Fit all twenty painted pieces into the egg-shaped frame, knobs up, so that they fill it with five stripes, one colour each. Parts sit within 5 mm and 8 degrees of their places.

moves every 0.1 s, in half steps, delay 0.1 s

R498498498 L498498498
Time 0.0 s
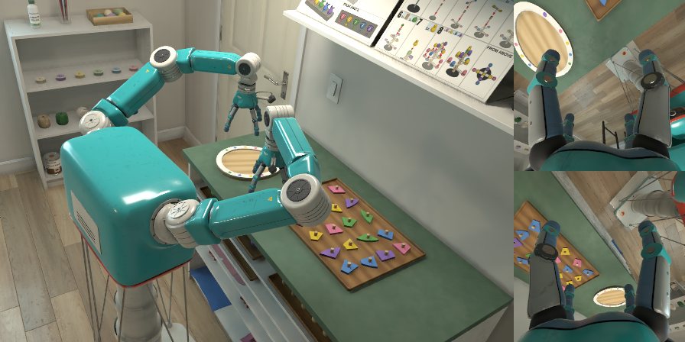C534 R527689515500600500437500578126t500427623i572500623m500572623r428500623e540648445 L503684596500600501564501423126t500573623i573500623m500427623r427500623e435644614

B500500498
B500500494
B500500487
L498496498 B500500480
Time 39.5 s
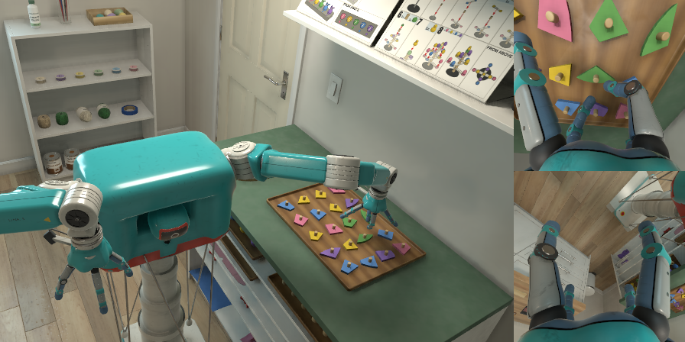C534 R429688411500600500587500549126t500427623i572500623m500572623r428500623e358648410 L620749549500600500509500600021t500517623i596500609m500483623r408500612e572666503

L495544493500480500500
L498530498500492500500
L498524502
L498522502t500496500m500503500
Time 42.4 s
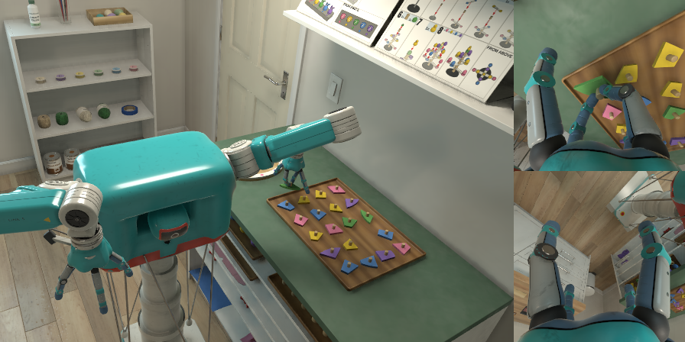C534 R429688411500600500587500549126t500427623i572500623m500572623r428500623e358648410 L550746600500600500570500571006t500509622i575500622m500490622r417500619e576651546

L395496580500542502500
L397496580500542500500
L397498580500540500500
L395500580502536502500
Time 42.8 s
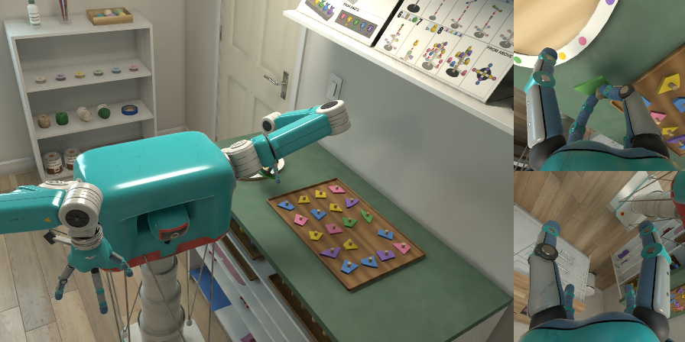C534 R429688411500600500587500549126t500427623i572500623m500572623r428500623e358648410 L530746614500600499586500550006t500509622i575500622m500490622r417500619e573659571

L394502578502534502500
L400506575500530500500
L413516567500524500500
L429526554500518500500
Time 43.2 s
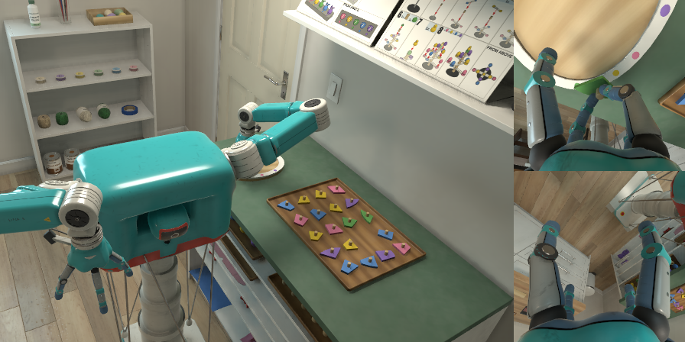C534 R429688411500600500587500549126t500427623i572500623m500572623r428500623e358648410 L505747633500600500597500523006t500509622i575500622m500490622r417500619e561670594

L454530535502510500500
L471530522502504500500
L486522511
L495514505
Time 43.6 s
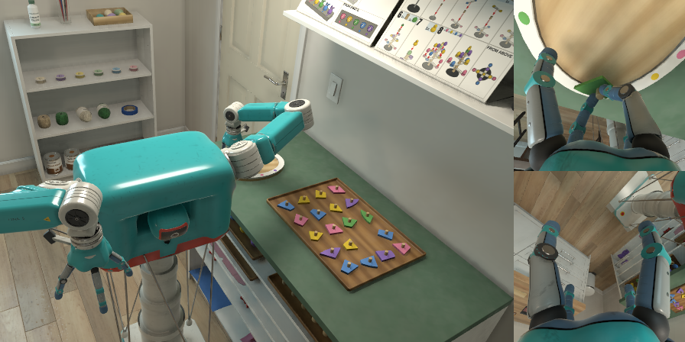C534 R429688411500600500587500549126t500427623i572500623m500572623r428500623e358648410 L494753641501600500599499515006t500509622i575500622m500490622r417500619e551677604

L500506502
hold
L500500500
hold
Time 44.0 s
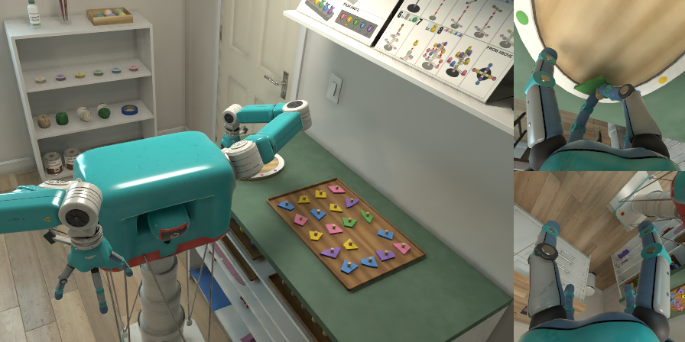C534 R429688411500600500587500549126t500427623i572500623m500572623r428500623e358648410 L493756642500600500599500515006t500509622i575500622m500490622r417500619e550678605

hold
hold
L500502502500502500500
L498508502500504500500
L498512502
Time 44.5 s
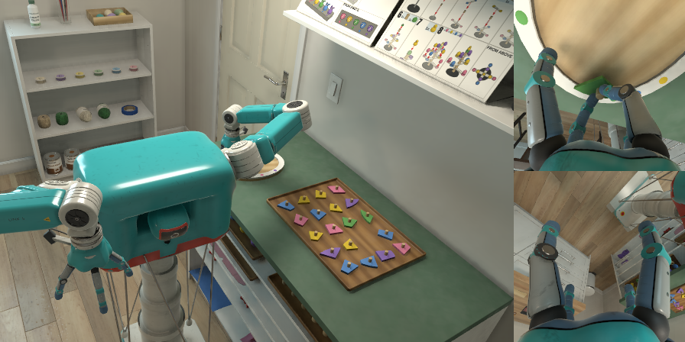C534 R429688411500600500587500549126t500427623i572500623m500572623r428500623e358648410 L493756642500600500599500514006t500509622i575500622m500490622r417500619e550678605

L498514500
L498510498
L497506496
L497502496
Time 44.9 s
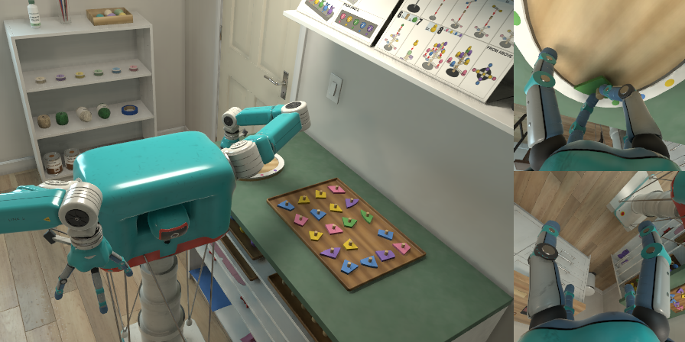C534 R429688411500600500587500549126t500427623i572500623m500572623r428500623e358648410 L493759642500600500599500513006t500509622i575500622m500490622r417500619e549679605

L498500498
L498500500
L498502500
hold
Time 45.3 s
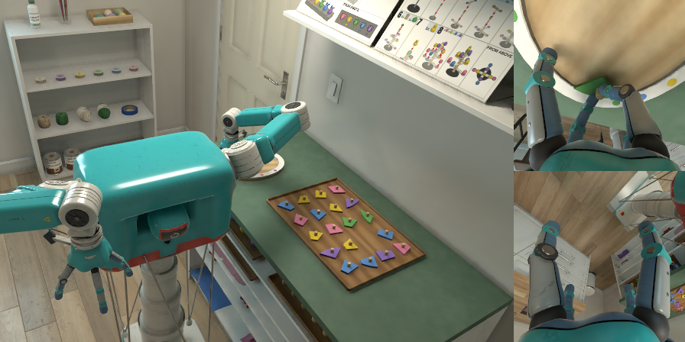C534 R429688411500600500587500549126t500427623i572500623m500572623r428500623e358648410 L492760642500600500599499513006t500509622i575500622m500490622r417500619e549680605

hold
hold
Lt500494497m500509495r499500500
Lt500499500m500501500
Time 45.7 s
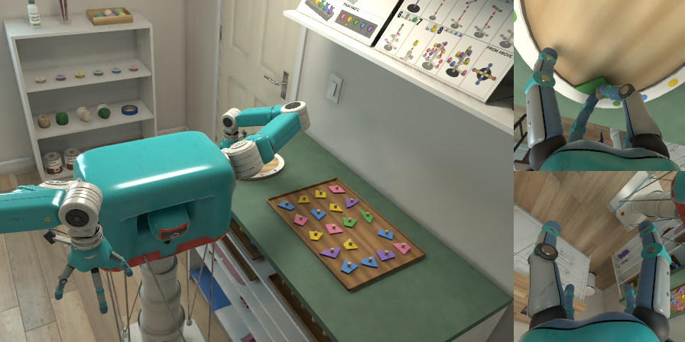C534 R429688411500600500587500549126t500427623i572500623m500572623r428500623e358648410 L492760642501600500599499513006t500509622i575500622m500490622r417500619e549680606

Lt500501500m500498500
Lt500503500m500497500
Lt500502499r501500501
hold
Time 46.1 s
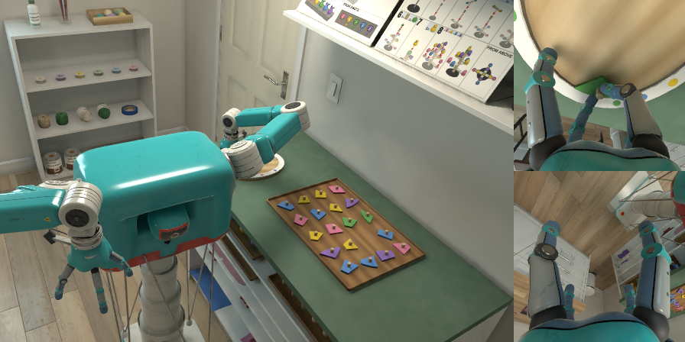C534 R429688411500600500587500549126t500427623i572500623m500572623r428500623e358648410 L492760642500600500599500513011t500512623i575500622m500488623r416500618e549680606

Lr501500501
hold
L504490499t500502500m500498500
L509474496r499500500
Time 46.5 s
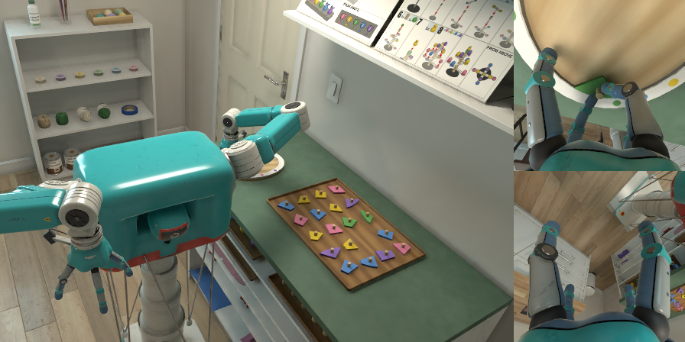C534 R429688411500600500587500549126t500427623i572500623m500572623r428500623e358648410 L492760642500600500599500513013t500513622i575500622m500487622r417500619e549680606

L523462490500498500500t500503500i508500496m500497500r495500496
L541456480500494500500t500502501i512500494
L566460470500490500500t500502501i512500493r490500493
L590468457500486500500i511500493
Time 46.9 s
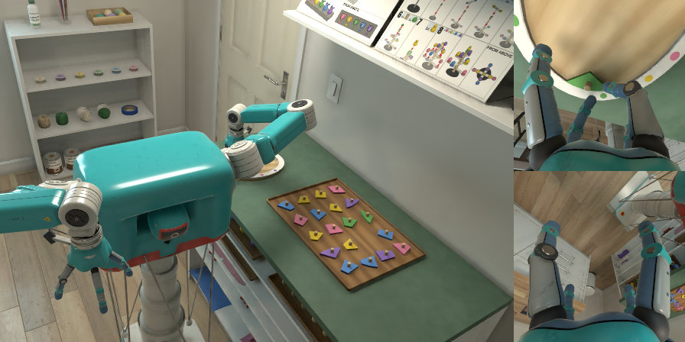C534 R429688411500600500587500549126t500427623i572500623m500572623r428500623e358648410 L499752639500600500599500516018t500516623i583500618m500484622r416500618e554675601

L606480448498482500500i510500493
L616490444498480500500t500501500i508500494m500499501r496500497
L618498446500476500500i505500496r497500497
L620500443500474500500i502500498r497500497
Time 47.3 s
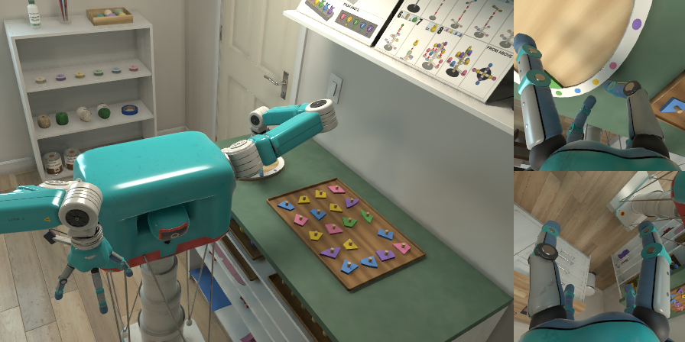C534 R429688411500600500587500549126t500427623i572500623m500572623r428500623e358648410 L522749628500600500596500529020t500517623i594500610m500483623r409500613e568666584

L618498444500474498500r497500497
L618498444500472498500i501500499r495500495
L620498443500470500500i502500498
L622498443500470500500i503500497
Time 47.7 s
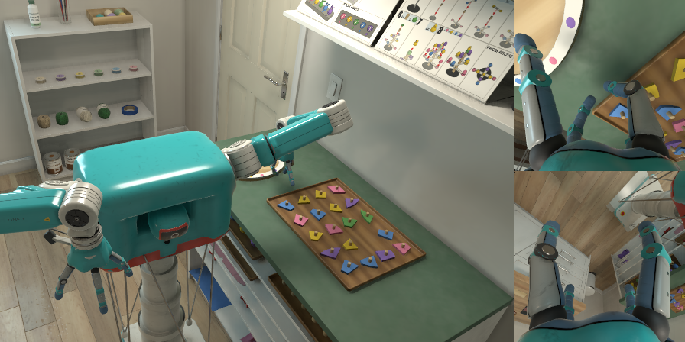C534 R429688411500600500587500549126t500427623i572500623m500572623r428500623e358648410 L548749616500600500588500548021t500517623i594500610m500483623r409500613e574656564

L620498443500470498500
L620498445500470498500e508494431
L618498446498470498500e510506433
L620500443498472498500e508510442
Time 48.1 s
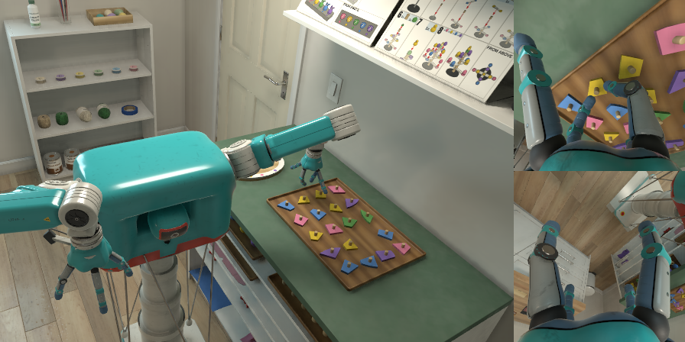C534 R429688411500600500587500549126t500427623i572500623m500572623r428500623e358648410 L574749603500600500575500566021t500517623i594500610m500483623r408500612e576651547

L620500443500472498500
L620498443500472500500
L620500443500474500500
L620502443500476498500
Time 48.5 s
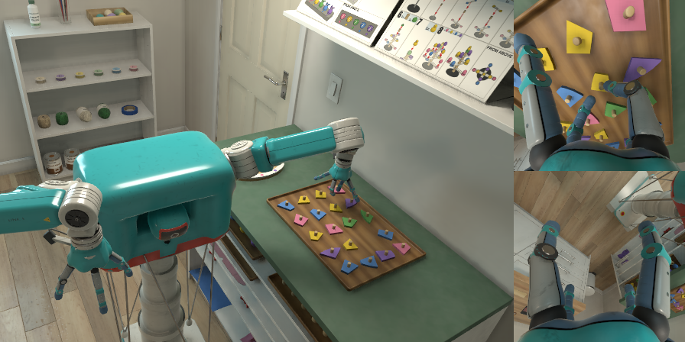C534 R429689411500600500587500549126t500427623i572500623m500572623r428500623e358648410 L597749593500600500563500578021t500517623i594500610m500483623r408500612e578655536

L610506447500480498500
L592512457498484498500
L571518467498488498500
L549522479
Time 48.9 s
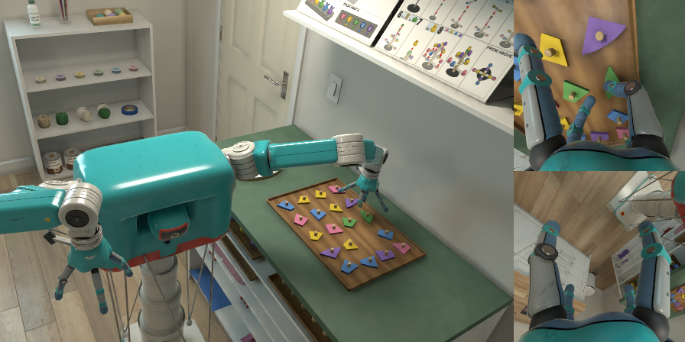C534 R429689411500600500587500549126t500427623i572500623m500572623r428500623e358648410 L621751581499600500551500586021t500517623i594500610m500483623r408500612e581664531

L530520486500496498500
L515514493
L506508499
L500504502
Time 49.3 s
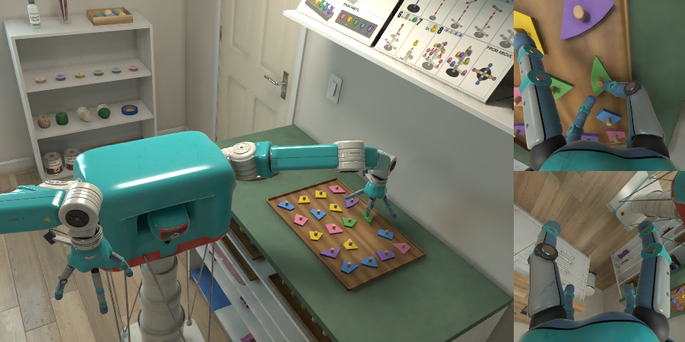C534 R429688411500600500587500549126t500427623i572500623m500572623r428500623e358648410 L628755578500600500547500588021t500517623i594500610m500483623r408500612e583670531

hold
hold
hold
L497506505
L496514509
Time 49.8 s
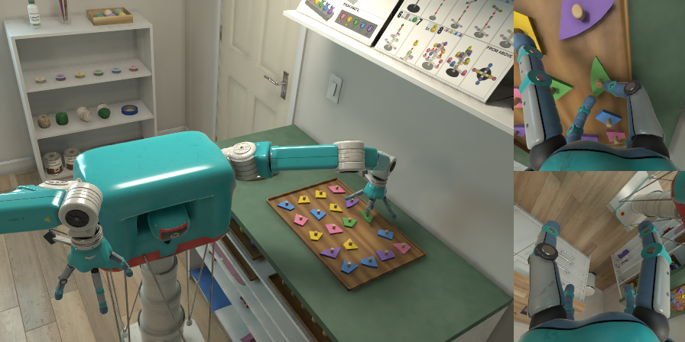C534 R429688411500600500587500549126t500427623i572500623m500572623r428500623e358648410 L628756578500600500547500588021t500517623i594500610m500483623r408500612e583671532

L498518509
L499520504t500496500i502500498m500505500
L500514500t500495500m500506500
L500506500
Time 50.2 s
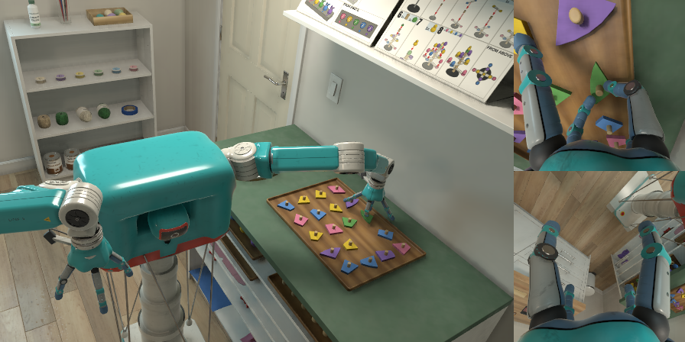C534 R429688411500600500587500549126t500427623i572500623m500572623r428500623e358648410 L628759579500600500547500588021t500517623i594500610m500483623r408500612e583673533

Lt500495500m500506499
Lt500495500m500506499
Lt500495500m500506500
Lt500497498i502500498m500506497r496500497
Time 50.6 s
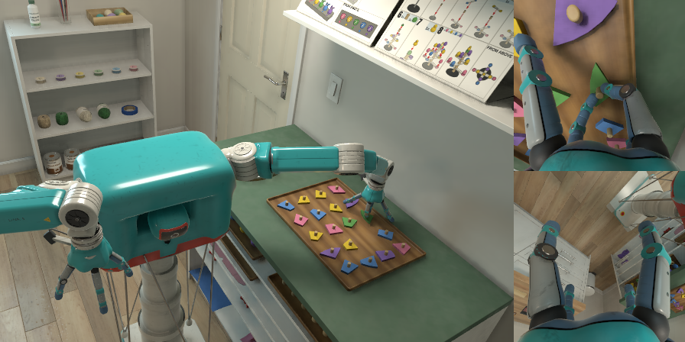C534 R429688411500600500587500549126t500427623i572500623m500572623r428500623e358648410 L628761579500600500547500588009t500511623i594500611m500489624r408500612e583674533

L498496502t500493495i500500499m500513492r498500499
L496484503t500489492i497500502m500519487r502500501
L491466506t500488492i495500504r506500504
L476448515500502500500t500487493i495500503r506500505
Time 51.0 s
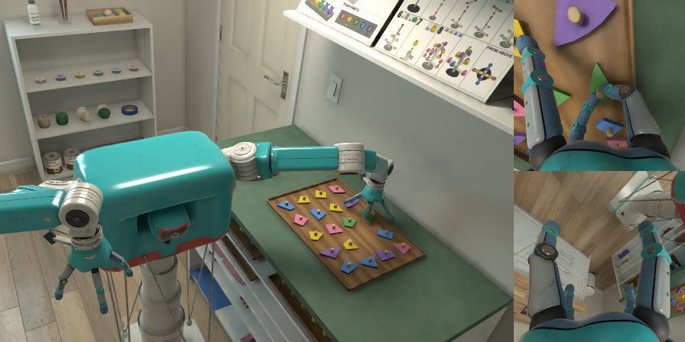C534 R429688411500600500587500549126t500427623i572500623m500572623r428500623e358648410 L628760579500600500547500588007t500511623i591500613m500491623r407500611e583673533

L458442526500506502500i497500502m500517490r504500503
L433446543500508502500i498500501
L413458557500510500500r501500501
L396474566500512500500
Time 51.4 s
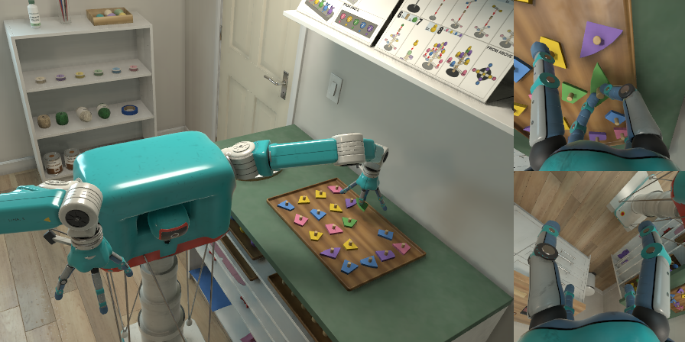C534 R429689411500600500587500549126t500427623i572500623m500572623r428500623e358648410 L619749585500600500550500586006t500510623i583500619m500491623r414500617e581663532

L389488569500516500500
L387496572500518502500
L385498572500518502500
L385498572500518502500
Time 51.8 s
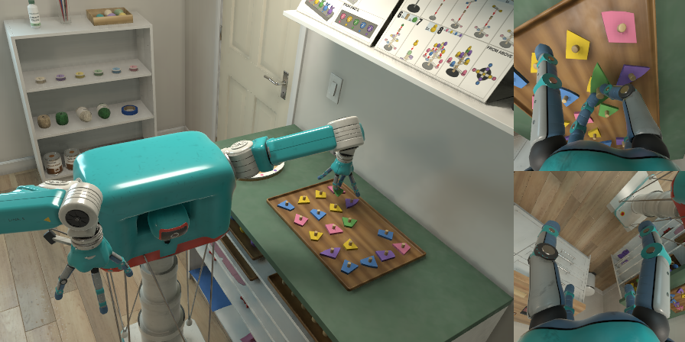C534 R429688411500600500587500549126t500427623i572500623m500572623r428500623e358648410 L596746599500600500559500580006t500510623i581500620m500491623r416500618e578655540

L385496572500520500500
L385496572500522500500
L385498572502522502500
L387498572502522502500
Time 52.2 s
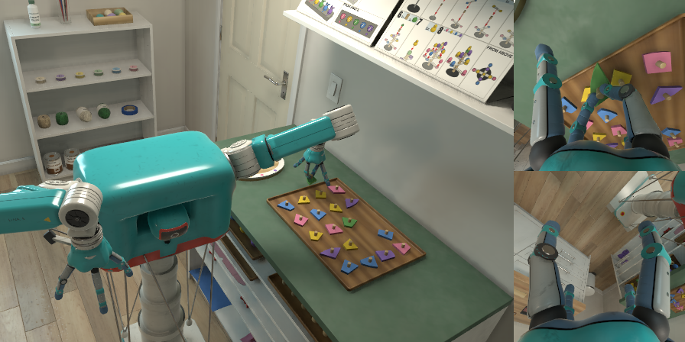C534 R429688411500600500587500549126t500427623i572500623m500572623r428500623e358648410 L574746612500600499569500573006t500510623i581500620m500491623r416500618e576653553

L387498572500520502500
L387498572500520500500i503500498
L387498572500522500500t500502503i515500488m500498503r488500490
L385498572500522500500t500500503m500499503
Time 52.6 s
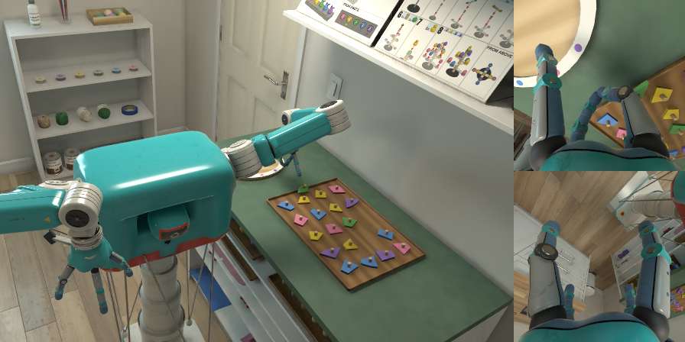C534 R429688411500600500587500549126t500427623i572500623m500572623r428500623e358648410 L546746629500600500580500560000t500505620i581500620m500497620r416500618e573659571

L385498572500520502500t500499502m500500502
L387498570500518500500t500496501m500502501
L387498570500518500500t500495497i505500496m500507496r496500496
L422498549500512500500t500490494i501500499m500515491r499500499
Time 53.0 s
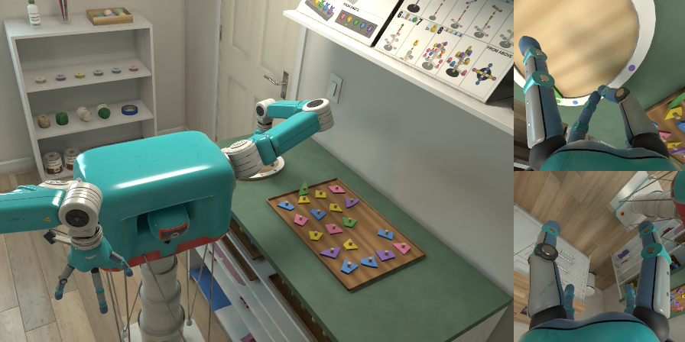C534 R429688411500600500587500549126t500427623i572500623m500572623r428500623e358648410 L525746642500600500588500548000t500506624i591500613m500495623r408500613e564669590

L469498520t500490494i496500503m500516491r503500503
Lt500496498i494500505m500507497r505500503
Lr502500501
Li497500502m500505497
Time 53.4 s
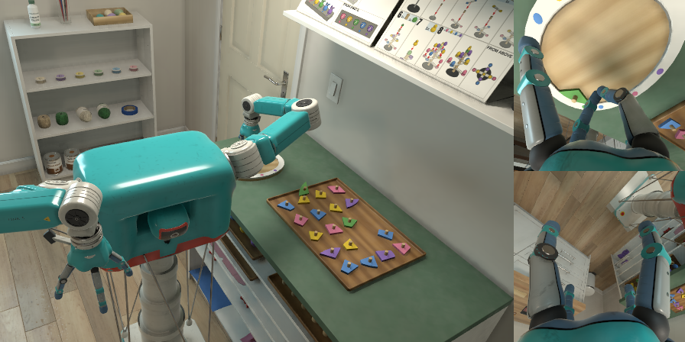C534 R429688411500600500587500549126t500427623i572500623m500572623r428500623e358648410 L511746650500600499591500542000t500505623i590500614m500496623r411500615e557673598

Lt500496498i501500499r502500501
L508498497t500498498m500504497r502500501
L522498486t500504499i505500496m500497499r497500498
L538498475t500511500i507500494m500489500r492500494
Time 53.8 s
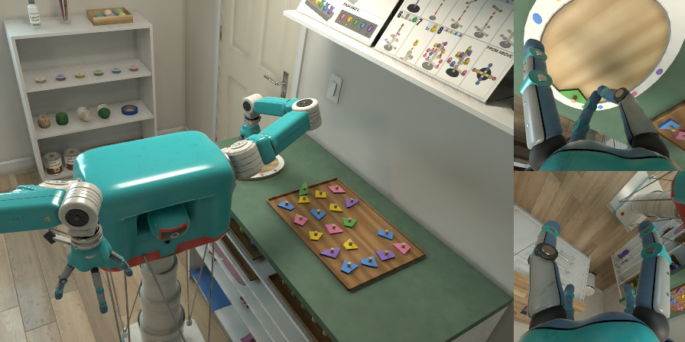C534 R429688411500600500587500549126t500427623i572500623m500572623r428500623e358648410 L512746650500600500591500542000t500505624i588500615m500496623r414500616e558672598

L555498466t500512500i507500494m500486500r490500493
L572498458
L588498447
L599498439500502500500t500501500i501500499m500497501
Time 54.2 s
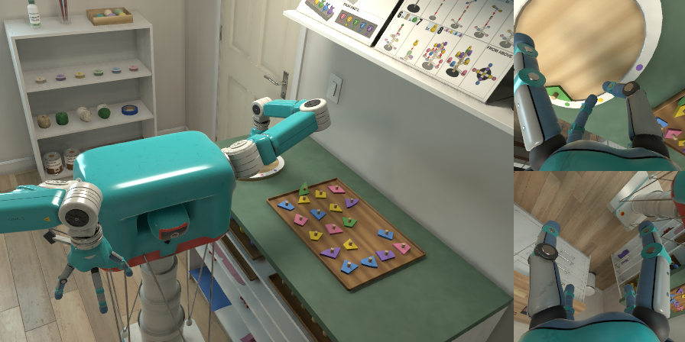C534 R429688411500600500587500549126t500427623i572500623m500572623r428500623e358648410 L523746643500600500591500542018t500517623i595500609m500485623r405500610e565668589

L606498436
L610498433t500499500m500501500
L610498433
L603500438
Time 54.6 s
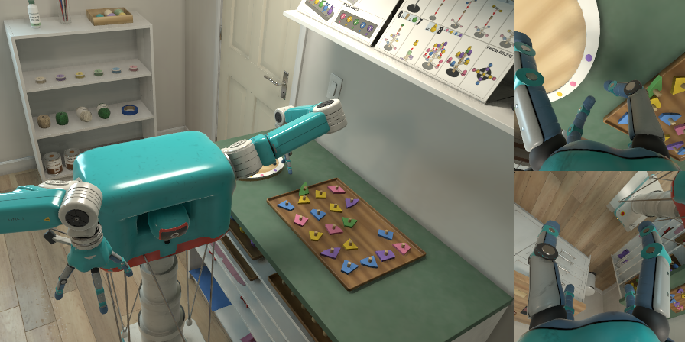C534 R429688411500600500587500549126t500427623i572500623m500572623r428500623e358648410 L546746630500600500591500541023t500518623i596500608m500482624r404500609e573659571

L588504447
L568506459
L549506471
L533506482
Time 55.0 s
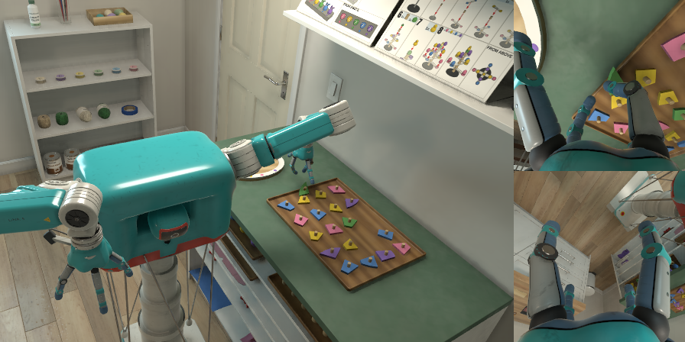C534 R429689411500600500587500549126t500427623i572500623m500572623r428500623e358648410 L564747619500600500591500541021t500517623i596500608m500483623r404500609e575653558

L521506490
L509504496
hold
L500498500
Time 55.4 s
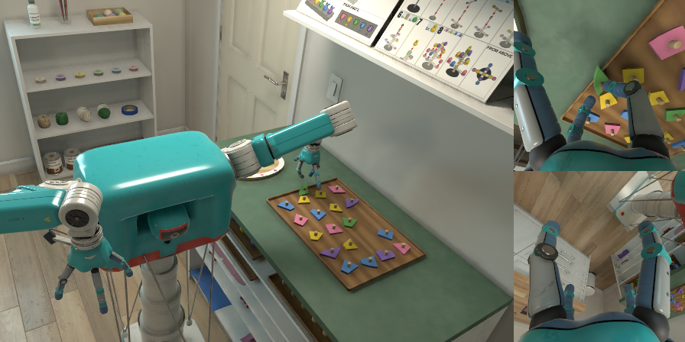C534 R429688411500600500587500549126t500427623i572500623m500572623r428500623e358648410 L570749615500600500591500541021t500517623i596500608m500483623r404500609e575653556

hold
hold
L499498494500498500500
L497500486500494500500
L499508482500490500500
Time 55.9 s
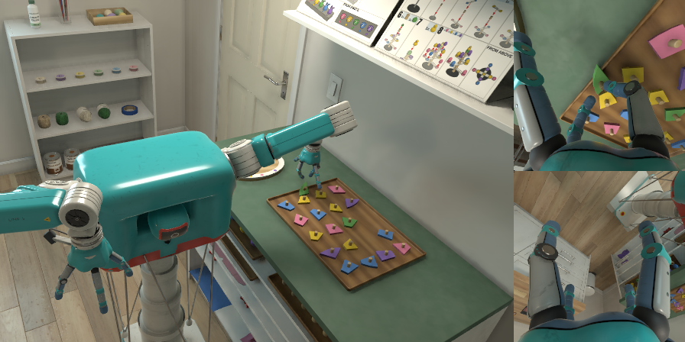C534 R429688411500600500587500549126t500427623i572500623m500572623r428500623e358648410 L570749614500600500591500542021t500517623i596500608m500483623r404500609e575653556

L499516482500488500500
L499522486500492500500
L501524492
L499518496
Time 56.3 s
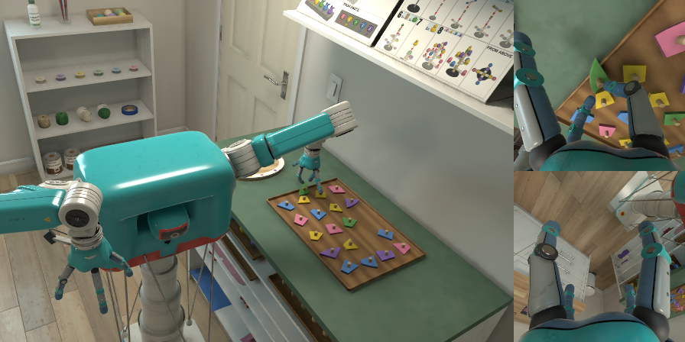C534 R429688411500600500587500549126t500427623i572500623m500572623r428500623e358648410 L570752611500600500588500548021t500517623i596500608m500483623r404500609e575652555

L498510500
L500504500
hold
hold
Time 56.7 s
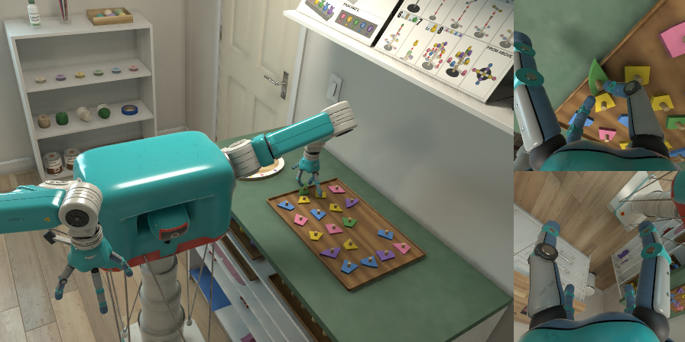C534 R429688411500600500587500549126t500427623i572500623m500572623r428500623e358648410 L570755610500600500588500548021t500517623i596500608m500483623r404500609e575653556

hold
L499504504
L499512504
L501518504
L500520502t500496500m500504500
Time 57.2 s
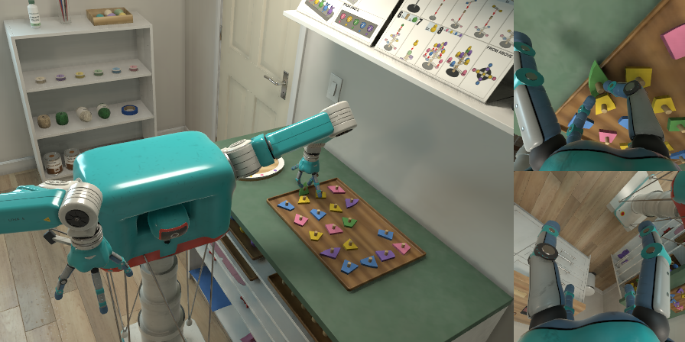C534 R429688411500600500587500549126t500427623i572500623m500572623r428500623e358648410 L570757611500600500588500548021t500517623i596500608m500483623r404500609e575654558

L500514500t500495500m500505500
L500508500t500495500m500505500
Lt500495500m500505500
Lt500495500m500505500
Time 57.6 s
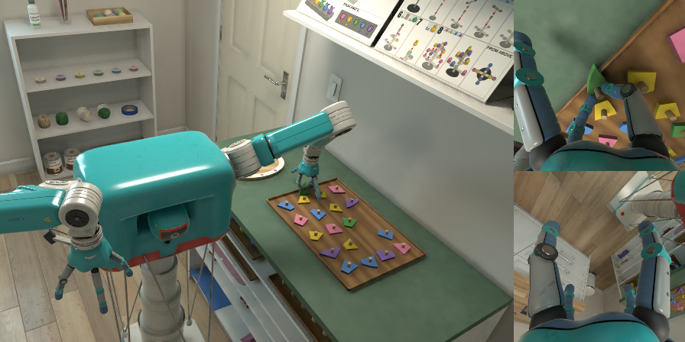C534 R429688411500600500587500549126t500427623i572500623m500572623r428500623e358648410 L570760611500600500588500548012t500512623i596500608m500487623r404500609e575655560

Lt500495500m500505500
Lt500497498m500505497
L498496500t500493495i497500502m500512492r502500502
L498484502t500489492i495500504m500518488r505500504
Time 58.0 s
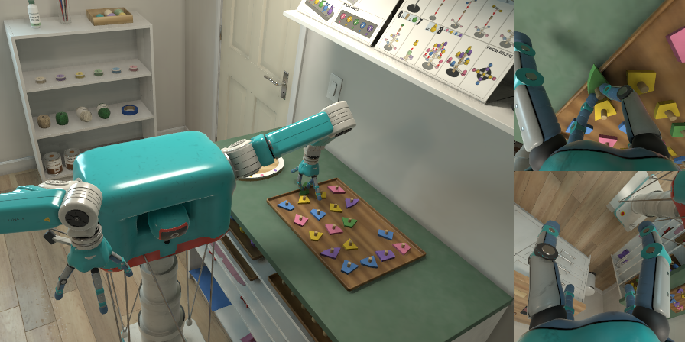C534 R429688411500600500587500549126t500427623i572500623m500572623r428500623e358648410 L570760611500600500588500548008t500510624i596500608m500489624r404500609e575655560

L497468505t500488493i495500504
L490450510t500488493i495500504r505500504
L482442522i495500504r505500504
L467454541i495500504r505500504
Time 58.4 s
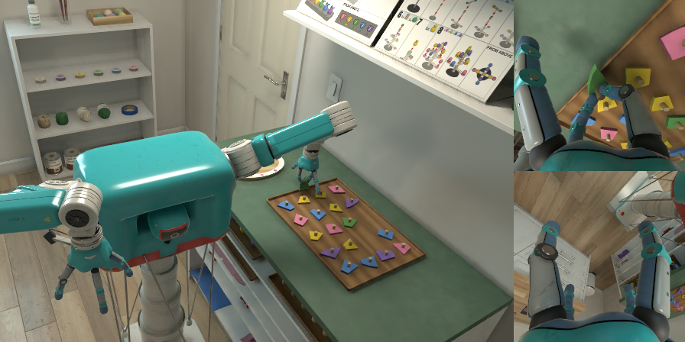C534 R429688411500600500587500549126t500427623i572500623m500572623r428500623e358648410 L569754612500600500588500548006t500510623i591500612m500490622r409500613e575653557

L454478557i494500504r506500504
L455516555i494500504r506500504
L467544541
L482550522i494500503r505500503
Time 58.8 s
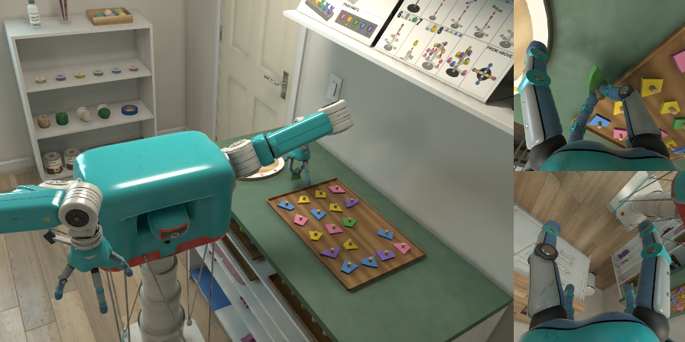C534 R429688411500600500587500549126t500427623i572500623m500572623r428500623e358648410 L560752623500600500588500548006t500509623i584500617m500490622r415500618e575655563

L490540510i494500503
L496526503
L500514500i496500502r502500501
L500506500i496500502r502500501
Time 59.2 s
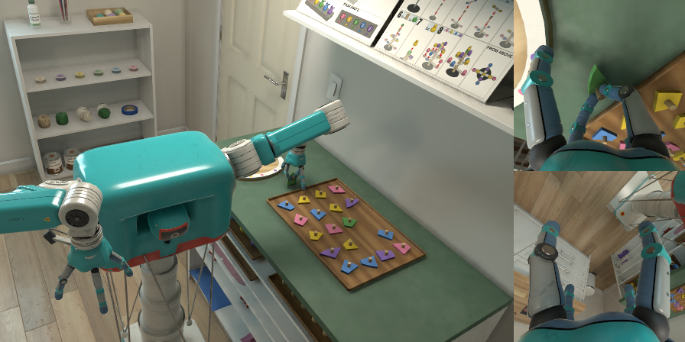C534 R429688411500600500587500549126t500427623i572500623m500572623r428500623e358648410 L558760625500600500588500548006t500509623i579500620m500490622r419500620e573659571

hold
hold
hold
L500502500
L500508500
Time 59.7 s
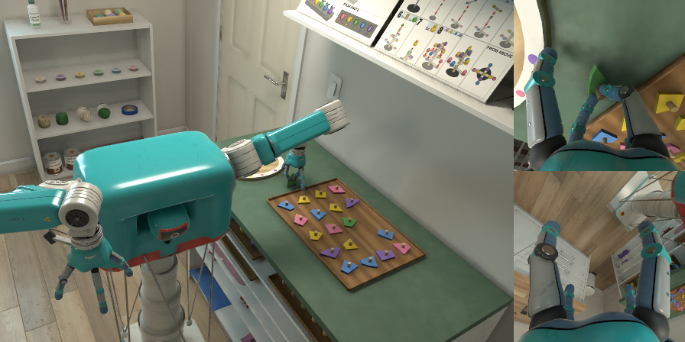C534 R429688411500600500587500549126t500427623i572500623m500572623r428500623e358648410 L559760625500600500588500548006t500509623i575500622m500490622r421500621e573660571

L500508500
L500504502t500491495m500513493r501500500
Lt500497498m500504498
Lt500501500m500499500r499500500
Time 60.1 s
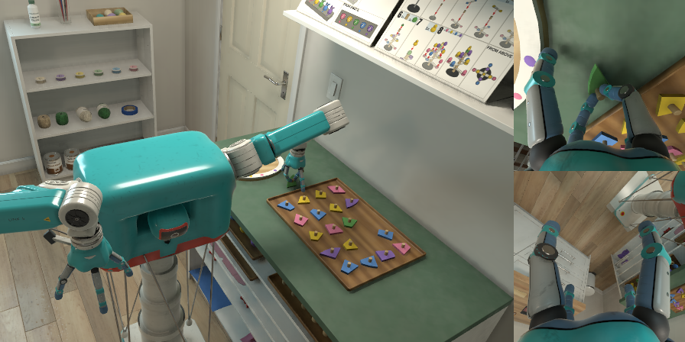C534 R429688411500600500587500549126t500427623i572500623m500572623r428500623e358648410 L559762625500600500588500548006t500510623i575500622m500490622r422500621e573660572

Lt500502500m500498500r499500500
Lt500503500m500497500
L498498500t500504500m500496500
Lt500505500i510500495m500496500r493500495
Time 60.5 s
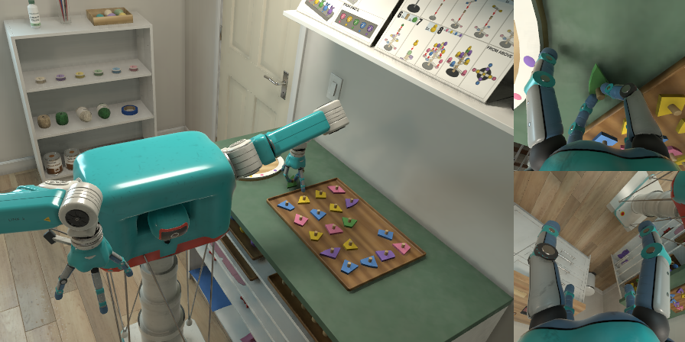C534 R429688411500600500587500549126t500427623i572500623m500572623r428500623e358648410 L559762625500600500588500548012t500512623i575500622m500487623r420500621e573660572

Li512500494r491500494
Li516500490m500498500r490500494
Lr489500492
Li509500493m500499500r491500493
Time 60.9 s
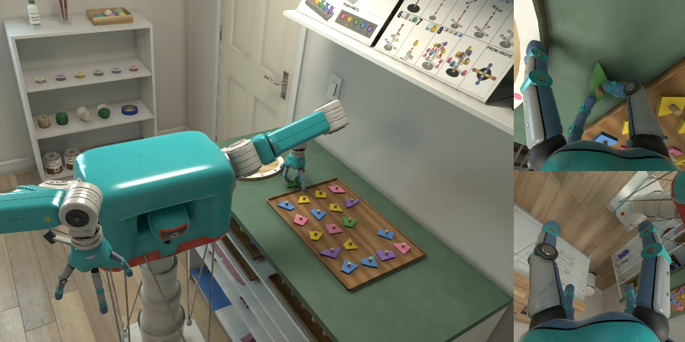C534 R429688411500600500587500549126t500427623i572500623m500572623r428500623e358648410 L558762625500600500588500548019t500517623i586500616m500484623r413500616e573660572

L500492500i506500495
L500486500
L500478500r498500498
L500472500i502500499
